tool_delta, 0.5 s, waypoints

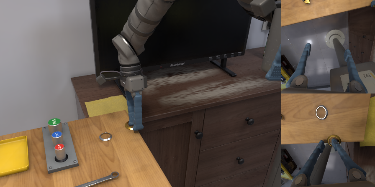R -15 541 732, 8 97 -23, -34 24 91, 28. L 267 254 435, 0 100 0, 0 0 100, 124. Camera 561, 0 51 86, 100 0 0

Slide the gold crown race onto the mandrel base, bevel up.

R495500487494486502532
